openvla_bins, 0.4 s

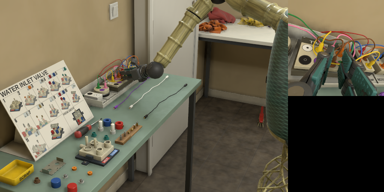R -94 -116 2251, -64 5 77, 67 -44 59, 20. Base. Camera 906, 0 -91 -41

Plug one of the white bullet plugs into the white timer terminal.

160 113 142 97 138 50 46 128 128 128
